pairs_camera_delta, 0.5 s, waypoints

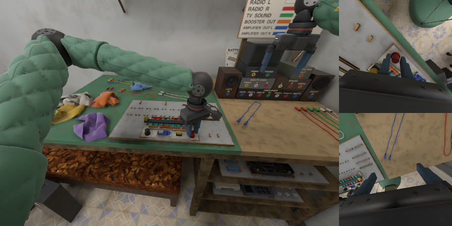R 436 -170 492, 0 82 57, 98 12 -17, 110. L 98 80 529, 0 82 58, -88 27 -39, 26. Base. Camera 1231, 0 -82 -57

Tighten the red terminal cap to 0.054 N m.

R: position x=+0 y=+0 z=+1 rotation rx=+0.0 ry=+0.0 rz=+0.0 | L: position x=+0 y=-1 z=+0 rotation rx=-0.2 ry=-53.1 rz=-37.4 | base forward=+0 left=+0 turn_left=+0.0
